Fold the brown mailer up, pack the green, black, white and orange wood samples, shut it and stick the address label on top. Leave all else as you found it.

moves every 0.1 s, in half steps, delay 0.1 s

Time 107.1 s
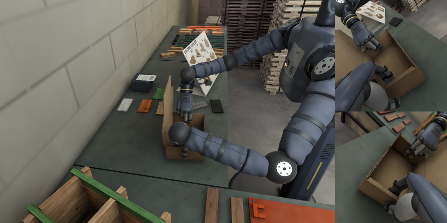C535 R520668466499599511486511402005t515535623i523555623m506555621r490543553l478542551e579626536 L512666411498600504485503401036t515479625i523428625m506428625r490461566l479461559e577633358

hold
hold
R500518506490502495500t501515495r500500502
R501502507480502496500t501506499i500499500m500499500r500500501 Lr499499506
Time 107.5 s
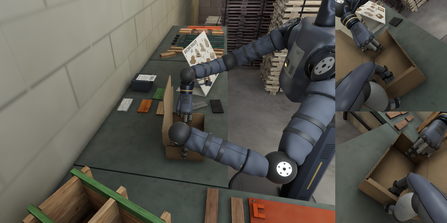C535 R520668466499599513486513402005t515535623i522555623m505555622r490543553l478542551e578625535 L512666411498600504485503401036t515479625i523428625m506428625r491461566l479460559e577633358

R499498508476500497500t500499500i500500499m500500499r500500499
R499500508476500500500t501498500i500502500m500502500r500500499e522514523
R498508507483502499500t501497499i500503500m500503500
R497518505t500497499i500504500m500504500r500499499 L499524498
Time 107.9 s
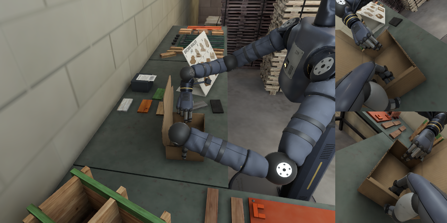C535 R520667466499600500487500401008t515533624i523556623m505556622r490544554l478542551e582627539 L512666411498600504485503401036t515479625i523428625m506428625r490460565l479460559e577633358

R497524505t500491500i500511501m500511501r500499502l501498502
R497530505t500491501i501512501m501512502r500497507l500499503
R498536507i501511502m501511503r500497513l501498506
R499542508t500496501r500498515l501499503 L499524498
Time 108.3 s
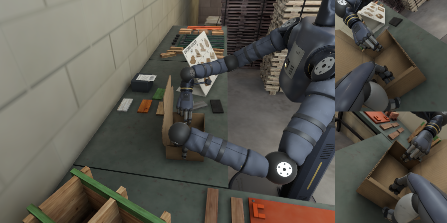C535 R520667466497600497486496401029t515524623i523568624m506568624r490542554l478541553e583628539 L512666411498600504485503401036t515479625i523428625m506428625r490460565l479461559e577633358

R499544508m500503501r500499515l502498504
Ri500501500l501499503 Lr500499506
Ri500501500r500500514
Rr500501515
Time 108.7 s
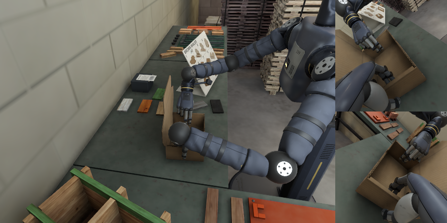C535 R520667466495600496486496401036t515521624i523572625m506572625r490539558l479539558e583628539 L512666411498600504485503401036t515479625i523428625m506428625r490460565l479461559e576633358

Rr499501515l500500502
Rr499502516
R498544507t500496500i500505500m500505500r499503516 L499520498t500504500i500496500m500496500
R500524506t500487500i500513500m500513500r499503517 L499498498t500513500i500488500m500487500
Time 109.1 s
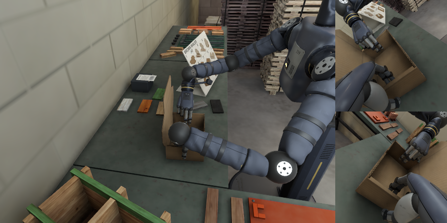C535 R520667466494600496486495401036t515521624i523572625m506572625r490538560l478539560e583629540 L512666411498600504485503401036t515479625i523428625m506428625r490460566l479461559e576633358

R500498506t500479500i500520500m500520500r499504517 L499472496t500521500i500480500m500480500
R500476500t500478500i500521500m500521500r499506515 L497452497t500525499i500475500m500475500
R502456499r499506510 L499440496t500522498i500481499m500478500r500501498
R503440497r500504502 L503436497t500514498r500501497
